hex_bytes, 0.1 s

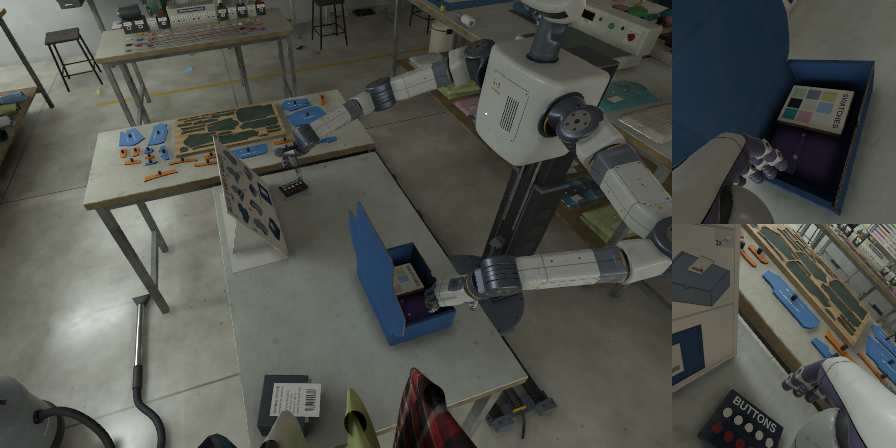R -199 925 1214, 1 100 0, -59 1 81, 89, tips 15 -4 125, 21 99 126, 4 101 125, -12 101 121, -28 101 104. L 267 857 561, 23 97 9, 90 -17 -40, 77, tips 15 -1 125, 21 -93 125, 4 -93 125, -12 -94 122, -28 -95 107. Base. Camera 1799, -3 71 70, 100 4 0

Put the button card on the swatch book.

8008008008008008001337FE7B17EB7FF82F7EB80080080080080080080080080080080080080080080031D800800800800800800800800800800800800800800800800800800
